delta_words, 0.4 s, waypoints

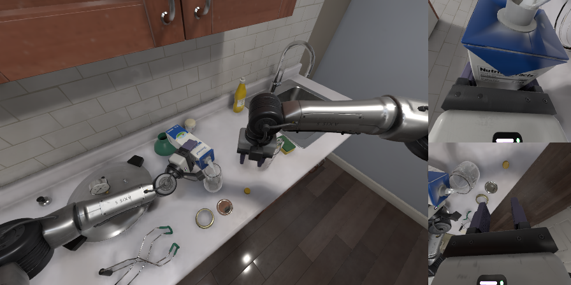R 114 407 274, 0 100 -1, 98 0 -20, 42. L -81 500 377, 50 2 87, 7 100 -7, 67. Base. Head -15 50. Camera 665, 0 77 64, 100 0 0

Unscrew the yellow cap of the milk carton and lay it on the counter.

R left 1 up 1 tipaway 0 L right 1 up 1 tipaway 1 close 2 B500500500
